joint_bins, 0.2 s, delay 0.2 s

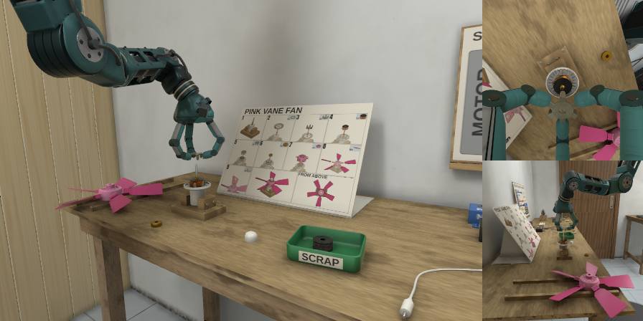R joints -66 17 82 -39 -89 -105, 311 347 918, 0 0 -100, -98 20 0, 36, tips 0 -26 135, 23 13 135, -23 13 136. Torso joints 826. Base. Camera 362 -414 1035, 8 98 -16, 100 -9 -3

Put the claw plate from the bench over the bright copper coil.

128 128 119 128 135 133 35 128 128 128 128 128 128 128 128 128 128 128 128 128
